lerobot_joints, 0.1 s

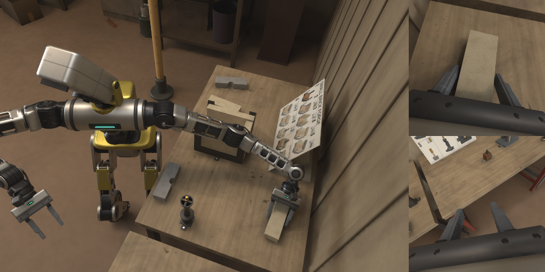R joints 109 65 -105 125 -101 38 24, 469 -131 216, 56 56 -61, 70 -71 0, 52. L joints 5 70 13 38 107 -79 94, 362 676 28, 60 -31 -74, -46 -89 0, 69. Torso joints 338. Base. Camera 869 327 1193, -63 4 -78, 3 100 3
{"right_j1.pos": 109.0, "right_j2.pos": 64.8, "right_j3.pos": -104.7, "right_j4.pos": 125.1, "right_j5.pos": -100.6, "right_j6.pos": 37.8, "right_j7.pos": 23.9, "right_grip.pos": 47, "left_j1.pos": 4.8, "left_j2.pos": 70.1, "left_j3.pos": 12.8, "left_j4.pos": 37.7, "left_j5.pos": 106.7, "left_j6.pos": -79.4, "left_j7.pos": 93.7, "left_grip.pos": 63, "t1.pos": 338.4, "forward.pos": 0.0, "left.pos": 0.0, "turn_left.pos": 0.0}

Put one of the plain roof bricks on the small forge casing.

{"right_j1.pos": 109.0, "right_j2.pos": 64.8, "right_j3.pos": -104.7, "right_j4.pos": 125.1, "right_j5.pos": -100.6, "right_j6.pos": 37.8, "right_j7.pos": 23.9, "right_grip.pos": 47, "left_j1.pos": 4.3, "left_j2.pos": 70.2, "left_j3.pos": 13.1, "left_j4.pos": 37.8, "left_j5.pos": 106.9, "left_j6.pos": -79.5, "left_j7.pos": 93.8, "left_grip.pos": 63, "t1.pos": 338.4, "forward.pos": -0.2, "left.pos": 0.0, "turn_left.pos": 0.0}
